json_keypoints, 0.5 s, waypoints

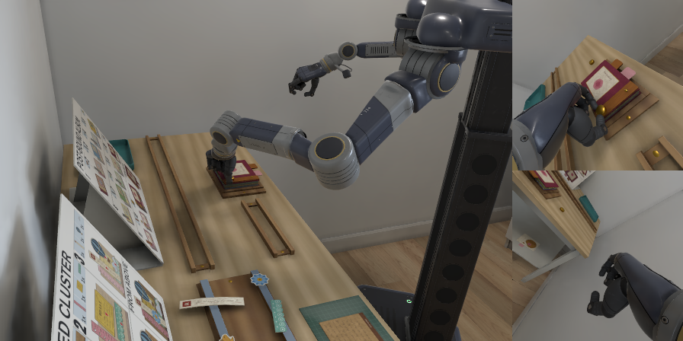R 437 -395 141, 33 -17 -93, 83 53 20, 20, tips 16 23 106, 17 72 107, 6 44 74, -10 40 66, -21 39 59. L 557 149 31, 0 0 -100, -41 91 0, 6, tips 20 -33 107, 18 -62 108, 6 -45 63, -10 -42 56, -22 -42 51. Base. Camera 235 1258 639, 19 -88 -44, -97 -23 4
{"right": {"points": [397.0, -374.3, 252.6, 420.3, -405.4, 137.4, 453.3, -384.4, 145.2], "thumb": [16.3, 22.8, 106.4], "index": [16.7, 71.8, 107.4], "middle": [6.3, 43.6, 74.3], "ring": [-9.9, 39.8, 66.1], "little": [-21.2, 39.2, 59.1]}, "left": {"points": [556.5, 149.6, 151.5, 551.4, 160.8, 31.4, 561.9, 137.5, 31.5], "thumb": [20.4, -32.6, 106.5], "index": [17.9, -61.7, 107.6], "middle": [6.2, -44.6, 62.9], "ring": [-10.0, -42.4, 56.2], "little": [-22.0, -42.2, 50.8]}, "base": [0.0, 0.0, 0.000]}

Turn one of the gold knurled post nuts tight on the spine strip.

{"right": {"points": [396.5, -374.7, 252.6, 420.0, -405.8, 137.4, 452.5, -385.1, 145.2], "thumb": [16.2, 22.8, 106.3], "index": [16.3, 71.9, 107.3], "middle": [6.3, 43.5, 73.8], "ring": [-9.9, 39.8, 65.7], "little": [-21.2, 38.6, 59.5]}, "left": {"points": [554.1, 147.6, 150.7, 547.3, 161.6, 30.7, 559.9, 133.3, 30.7], "thumb": [21.4, -29.7, 106.5], "index": [17.9, -66.7, 107.6], "middle": [6.2, -44.6, 67.1], "ring": [-9.9, -41.6, 60.1], "little": [-21.1, -41.0, 54.3]}, "base": [-0.1, 0.1, 0.000]}
